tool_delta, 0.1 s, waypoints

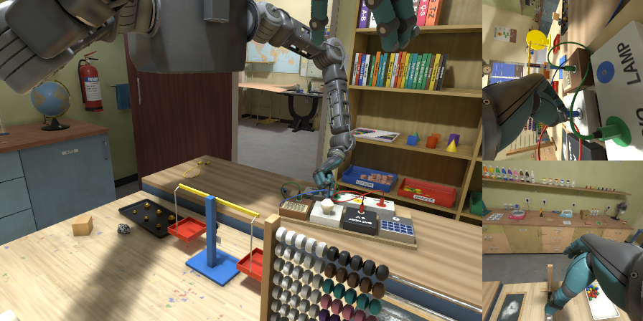R 128 -27 369, 39 89 22, 52 -1 -85, 96, tips 15 -12 123, 21 106 124, 4 106 125, -13 107 122. L 313 454 961, 15 73 -67, 97 2 24, 0, tips 12 -41 124, 16 -55 126, 6 -44 66, -10 -42 59. Base. Camera 539, 1 33 95, 100 -2 0

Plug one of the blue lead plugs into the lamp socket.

R500500500 L506503503499501501500t504492498i502511496m500500499r500500500 B500500499
